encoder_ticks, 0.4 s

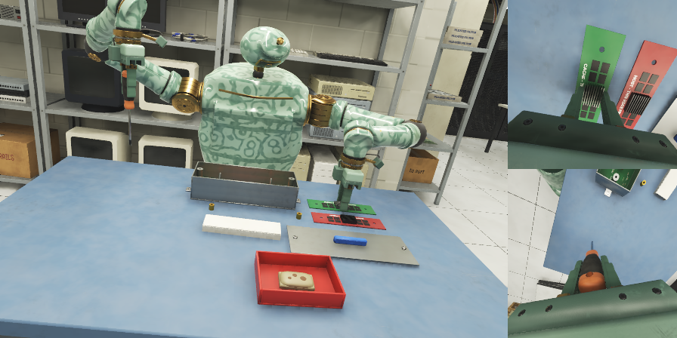R joints 162 61 -113 102 -115 144 -142, 430 -343 275, 1 0 -100, 80 60 1, 31. L joints 99 67 -82 126 127 -113 6, 433 288 15, 0 -1 -100, 100 0 0, 31. Torso joints 204. Base. Camera 1376 -26 463, -93 4 -36, 0 99 12
3889,2738,762,3208,738,3690,431,31,3171,2813,1109,3478,3492,757,2111,31,204,0,0,2048

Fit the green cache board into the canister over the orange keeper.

3891,2738,762,3208,738,3690,430,0,3193,2812,1111,3477,3523,737,2123,25,204,0,0,2048
